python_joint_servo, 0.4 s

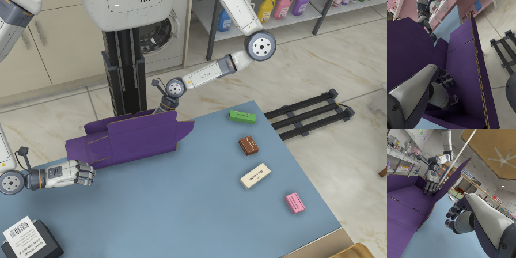R joints 9 50 -39 65 -39 73 60, 381 -278 906, 3 61 -79, 14 78 60, 4, tips 15 36 124, 21 54 125, 4 56 125, -12 54 122, -28 55 110. L joints 48 27 -121 105 -12 -39 61, 286 -5 846, 15 0 -99, -33 94 -5, 26, tips 15 -27 125, 21 -67 126, 4 -68 126, -12 -68 121, -28 -70 109. Torso joints 917. Base. Camera 916 -237 1856, -49 31 -81, 42 90 9
right.servo_j([0.164, 0.870, -0.687, 1.130, -0.686, 1.280, 1.044])
right.gripper.move(0.004)
right.move_thumb(0.015, 0.036, 0.124)
right.move_index(0.021, 0.054, 0.125)
right.move_middle(0.004, 0.056, 0.125)
right.move_ring(-0.012, 0.054, 0.122)
right.move_little(-0.028, 0.055, 0.110)
left.servo_j([0.835, 0.478, -2.108, 1.827, -0.212, -0.685, 1.062])
left.gripper.move(0.026)
left.move_thumb(0.015, -0.027, 0.125)
left.move_index(0.021, -0.067, 0.126)
left.move_middle(0.004, -0.068, 0.126)
left.move_ring(-0.012, -0.068, 0.121)
left.move_little(-0.028, -0.070, 0.109)
torso.move(0.917)
base.move(0.000, 0.000, 0.000)

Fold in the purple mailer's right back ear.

right.servo_j([0.235, 0.741, -0.745, 0.982, -0.783, 1.308, 0.937])
right.gripper.move(0.000)
right.move_thumb(0.015, 0.043, 0.123)
right.move_index(0.021, 0.049, 0.125)
right.move_middle(0.004, 0.052, 0.124)
right.move_ring(-0.012, 0.051, 0.122)
right.move_little(-0.028, 0.053, 0.110)
left.servo_j([0.807, 0.468, -2.100, 1.772, -0.244, -0.650, 1.077])
left.move_thumb(0.015, -0.027, 0.124)
left.move_index(0.021, -0.068, 0.126)
left.move_middle(0.004, -0.067, 0.125)
left.move_ring(-0.013, -0.068, 0.121)
